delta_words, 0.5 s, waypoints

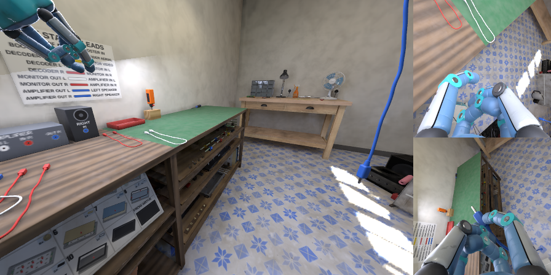R 301 -392 302, 1 54 84, 1 84 -54, 0, tips 0 15 98, 10 0 122, 0 -15 75, -10 0 121. L -244 -39 302, 23 75 62, 26 -66 70, 0, tips 0 -15 97, 15 0 123, 0 15 75, -15 0 123. Base. Head 0 20. Camera 1060, 0 34 94, 100 0 0

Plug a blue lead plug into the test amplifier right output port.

R right 1 tipaway 0t500508487i482500489m500498504r517500490 L right 1 away 1 tipaway 0t500492488i501500499m500502504r499500499 B520499509 E500500
